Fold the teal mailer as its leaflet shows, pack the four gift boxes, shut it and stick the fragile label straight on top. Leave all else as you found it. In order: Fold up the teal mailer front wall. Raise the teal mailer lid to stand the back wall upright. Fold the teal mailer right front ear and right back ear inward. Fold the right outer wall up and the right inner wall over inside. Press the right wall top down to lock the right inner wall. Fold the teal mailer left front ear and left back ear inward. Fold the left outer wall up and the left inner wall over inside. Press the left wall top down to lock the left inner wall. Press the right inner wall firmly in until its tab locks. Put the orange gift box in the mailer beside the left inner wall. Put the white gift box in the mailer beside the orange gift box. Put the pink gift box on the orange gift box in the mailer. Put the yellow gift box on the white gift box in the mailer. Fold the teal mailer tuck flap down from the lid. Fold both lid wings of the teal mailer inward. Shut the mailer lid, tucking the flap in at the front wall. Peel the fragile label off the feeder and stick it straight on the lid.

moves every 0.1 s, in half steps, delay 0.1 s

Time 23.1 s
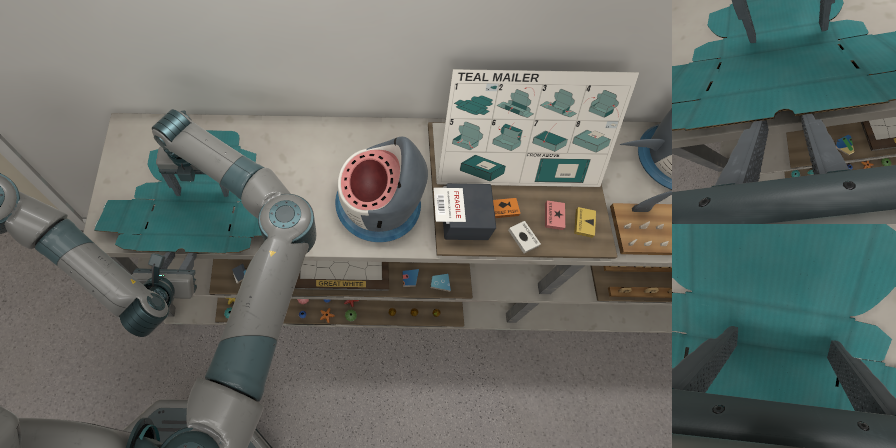C565 R416800411500600500600500498110e477728354 L409800371502567574600500497040e343715359

R499492408
R498526435e527516490
R498550464e509526496
R497560484e496532501
R497558495e492534502
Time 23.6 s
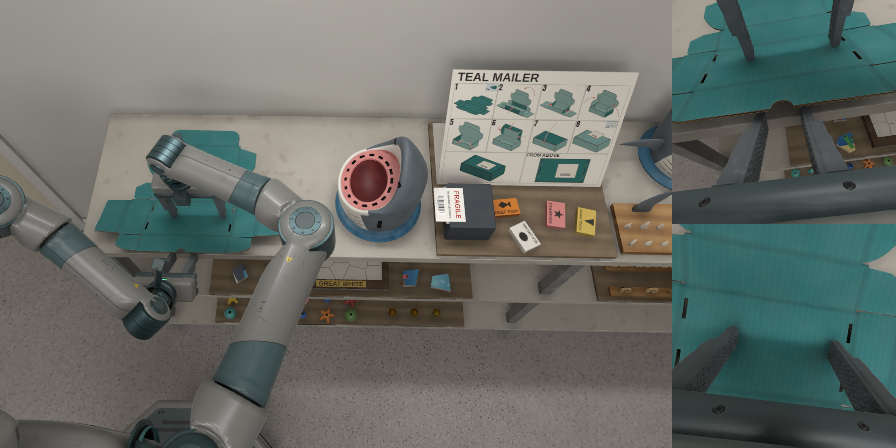C565 R416802397501600500600499498110e487727351 L409803370502567574600500497040e344717359

R499544496e494524501
Re494520501
hold
hold
hold
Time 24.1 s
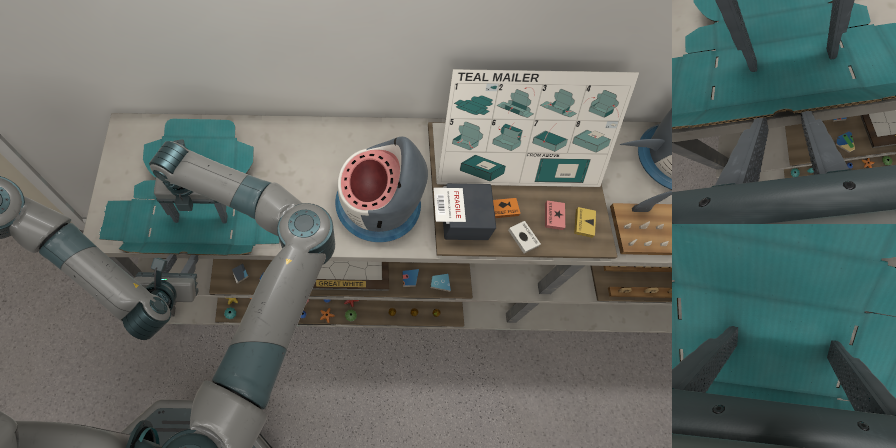C565 R416806396500600500600500498110e486730351 L409803370502567574600500497040e344718359

L499490506
L499484513
L499476515
L497472515
L498472527498500500500
L499478541494500499500e471472500
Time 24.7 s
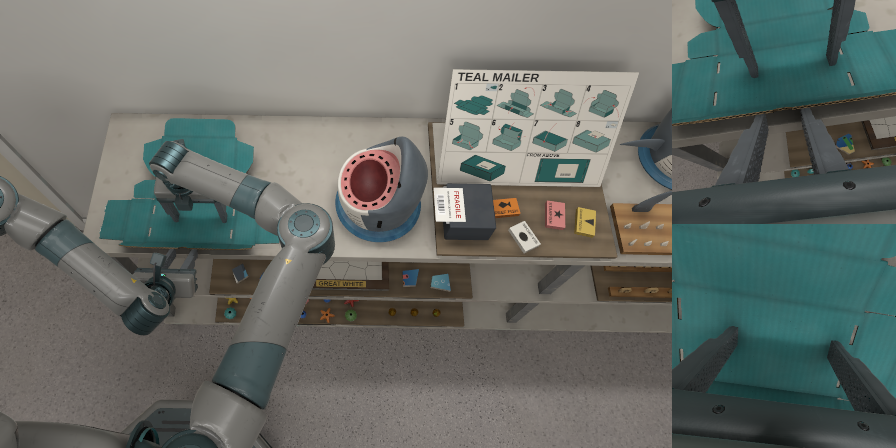C565 R416806397500600500600500498110e486730351 L409800372502567574600500497040e342715359

L499488553490500500500
L500498555486500501500
L501508551485500499500
L499514543485500499500
L498514531490500500500
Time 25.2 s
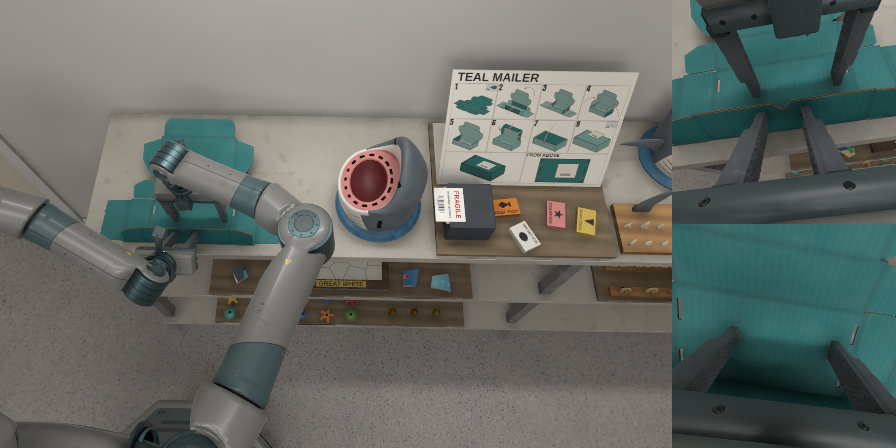C565 R416806397500600500600500498110e486730351 L409798381502574568600500497040e336711359

L497508513492500500500
L494484473e498486498
L481460439e493464495
L441452437498506502500e450454494
L398460463497514503500e390456491
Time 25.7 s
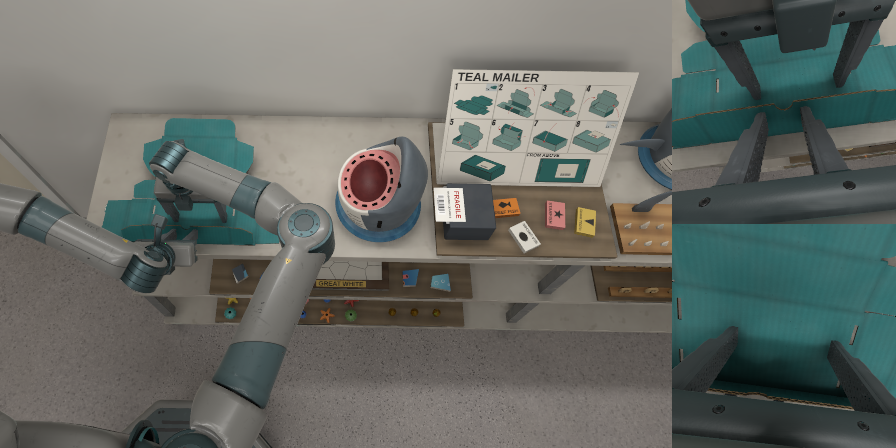C565 R416806397500600500600500498110e486730351 L409796380502578563600499497040e333709359

L372468495489536506500e319450477
L368472514482558510540e284446456
L380474524480568512540e292446438
L394476529480566510540e324438425
L408480530482562510540e361442426
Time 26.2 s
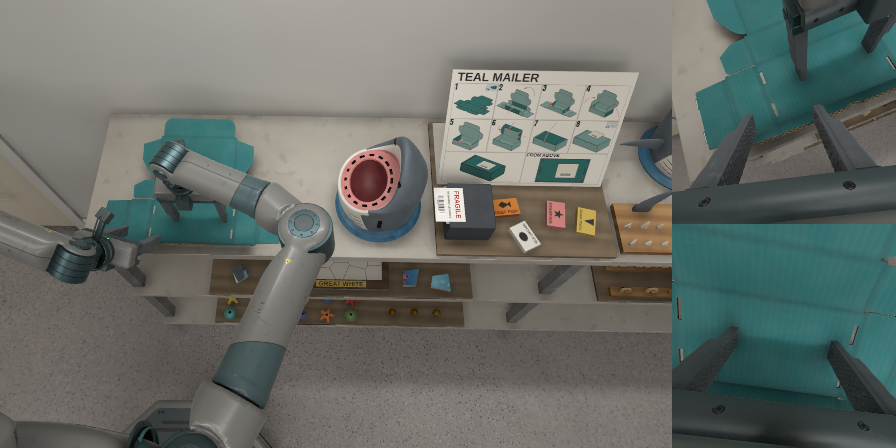C565 R416806397500600500600500498110e486730351 L384789379515583554595503468080e297698353

L422482535483556508533e400454436
L433484539485550507500
L439488542487546507500
R502518498504500499500 L453492555491546504500
R500518500514502499500 L469500572495548497500e456566497
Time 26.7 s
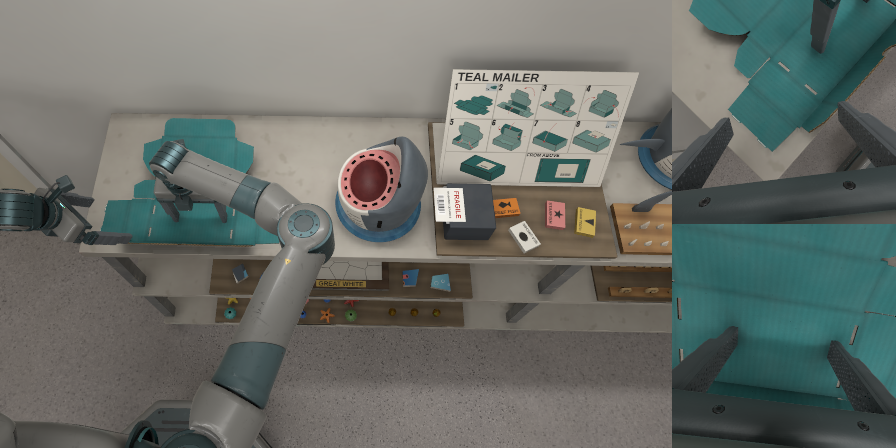C565 R416806397500600500600500498110e486730350 L366785386529590533572502431128e274688339

R500516500522502499500 L484506585500550490500e459612511
R500516500526502498500 L494512593504550479500e462644514
R502516500528502498500 L501514598508548470500e477650515
R502516500528502498500 L507514601512546461500e496642517
R502516500526500498500 L513516597515544458500
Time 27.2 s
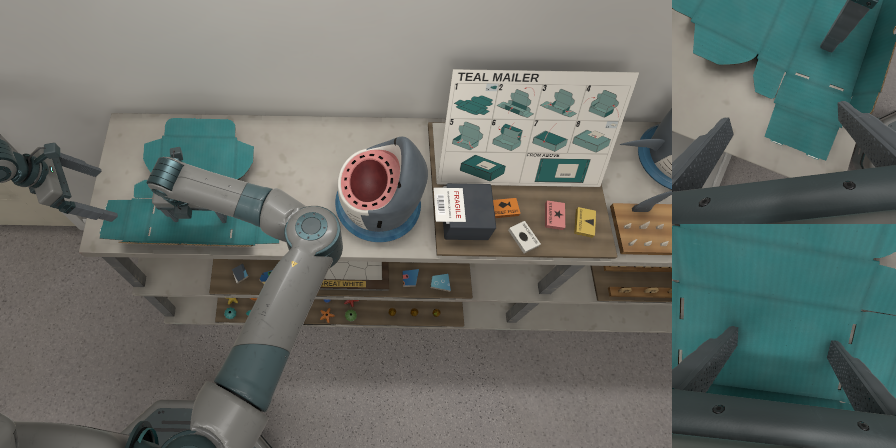C565 R415805397501599516600500498110e491729349 L362786405548586518542496409128e266711340

R502516500524500499500 L518518592516542460500
R502516498524500499500 L523520587514540462500
R502516498522500499500 L531524575512532469500
R502516498520500500500 L536532562509526474500
R502518498518500500500 L540536551508520480500
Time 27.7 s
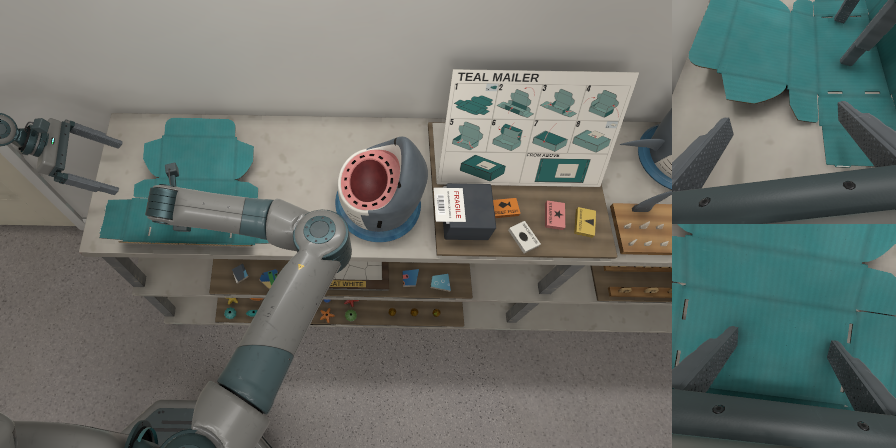C565 R415805397501593536600500497110e495730347 L365790425574567505510496401128e276737347

R502516498518500498500 L538536545508518482500
L529524531
R502518498504500499500
hold
hold
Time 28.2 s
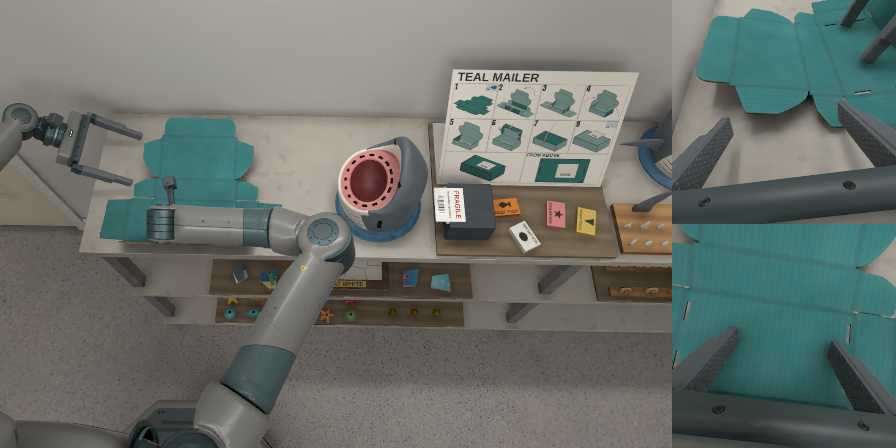C565 R415805397502588547600500497110e496731346 L372797434582557498497500400128e296747354

hold
L502500498500500500500
hold
L513502503
L535508513
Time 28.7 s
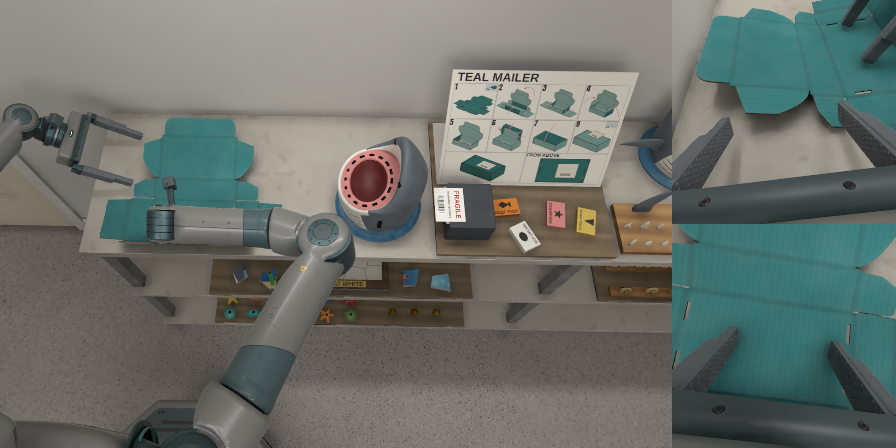C565 R415805397502588548600500497110e496732346 L372797434582557498498500400128e296747353

L564512513
L585508506e574500519
L586502500e561496516
L575494498
L552476487
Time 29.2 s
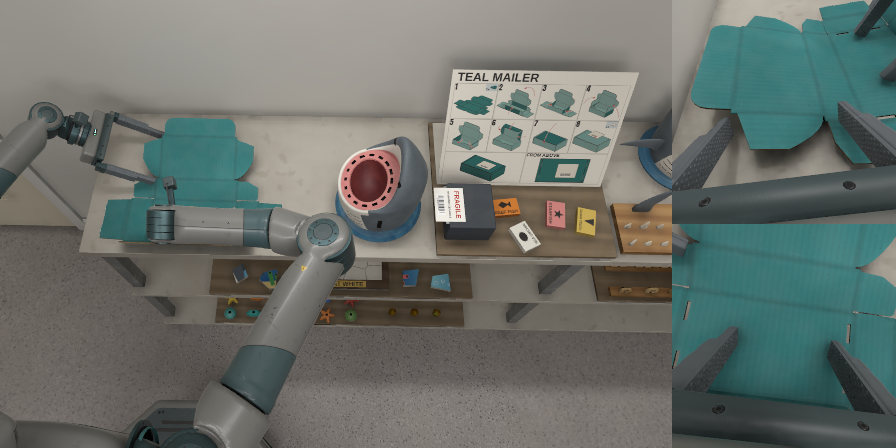C565 R415805397502588548600500497110e496732346 L387798436582557498497500400128e307747356

L526446468
L509420447
L499408431e404452484
L497410421
L497420411
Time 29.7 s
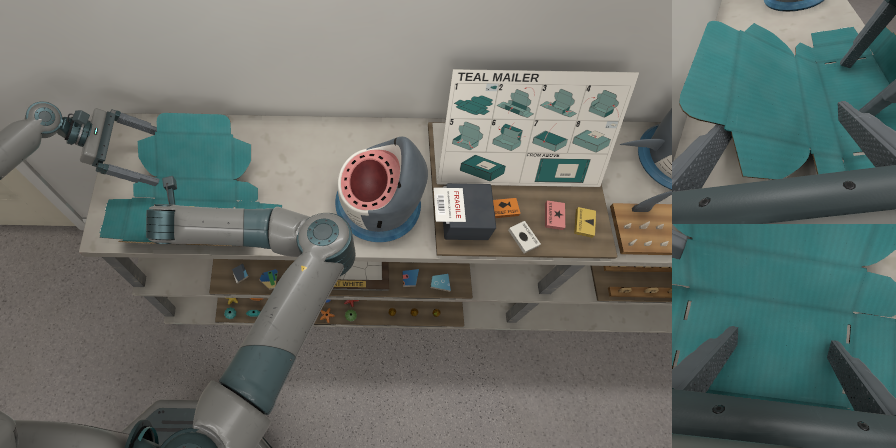C565 R415805397502588548600500497110e496732346 L392785427582557499498500400128e296741355

L497430400
L497442392e419464466
L497456390e427464467
L497470390
L499496402
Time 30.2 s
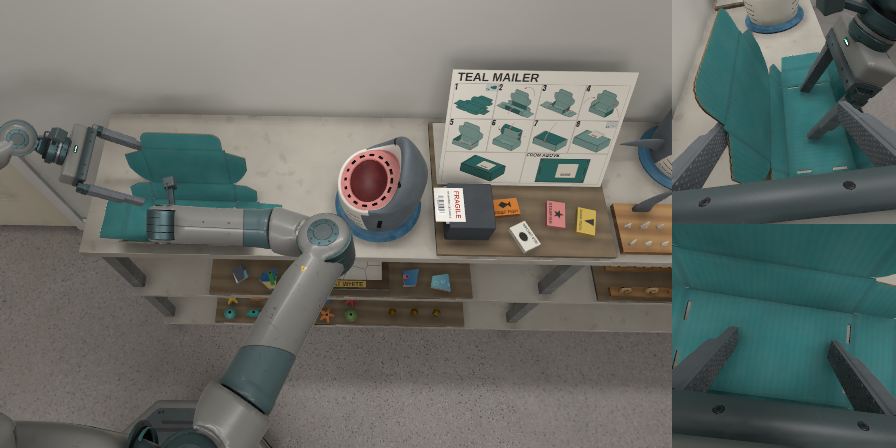C565 R415805397502588548600500497110e496732346 L391771405582557499499501400128e276731348

L504534423
L506568443
L510592451e492542491
L510592459
L508584472
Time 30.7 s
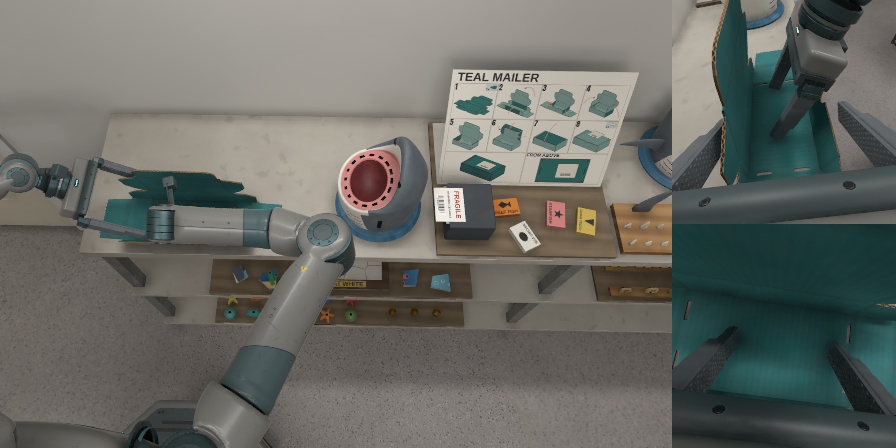C565 R415805397502588548600500497110e496732346 L392782390582557499498501400128e267734342

L504570491
L503560505
L504552520
L507554531
L511552534
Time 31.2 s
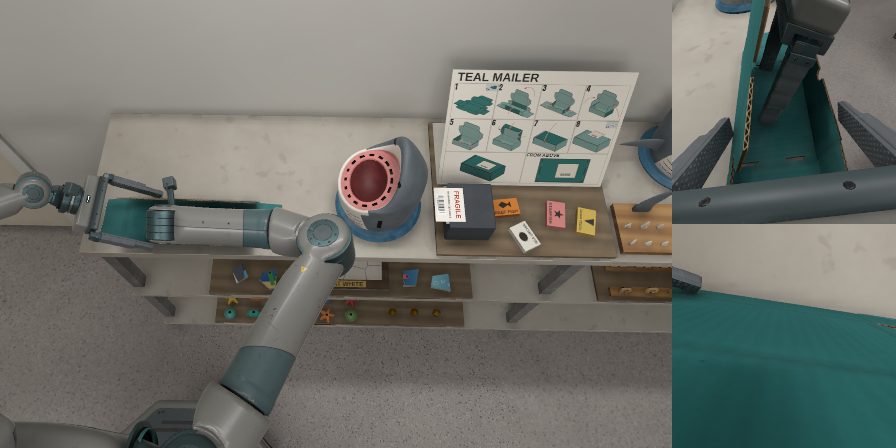C565 R415805397502588548600500497110e496732346 L393795390583556499498502400128e268742341

L513548530e536532515
L513540522e532522514
L511528512
L507514505498500502495
hold
